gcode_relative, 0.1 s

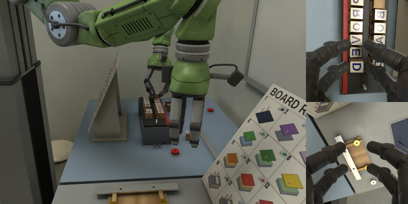R 377 -442 196, 0 0 -100, -34 -94 0, 28, tips 18 -22 147, 18 21 147, -18 22 147, -18 -22 147. L 381 52 114, -11 -37 -92, -99 0 12, 15, tips 19 15 146, 18 -16 146, -18 -16 147, -18 16 147. Base. Camera 259 -884 434, 11 93 -36, 99 -11 2

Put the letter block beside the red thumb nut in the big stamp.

T1 G91 G1 X0.0 Y0.0 Z0.0 A0.0 B0.0 C0.0 S27.6
T2 G91 G1 X0.1 Y0.0 Z-2.7 A0.0 B0.0 C0.0 S15.0
